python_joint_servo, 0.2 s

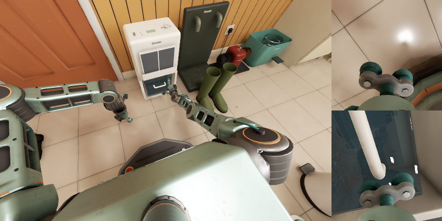R joints 48 8 38 8 -38 35 41, 759 -281 170, 100 0 2, -2 -1 100, 0. L joints 95 20 67 106 69 1 130, 462 106 280, 0 0 -100, -71 -70 0, 40. Torso joints 124. Camera 111 -22 907, 45 -17 -88, -34 -94 0
right.servo_j([0.833, 0.145, 0.665, 0.132, -0.664, 0.602, 0.721])
right.gripper.move(0.000)
left.servo_j([1.660, 0.345, 1.173, 1.856, 1.198, 0.018, 2.272])
left.gripper.move(0.040)
torso.move(0.124)

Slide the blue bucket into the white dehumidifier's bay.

right.servo_j([0.836, 0.144, 0.659, 0.135, -0.657, 0.605, 0.739])
left.servo_j([1.660, 0.344, 1.173, 1.855, 1.199, 0.017, 2.271])
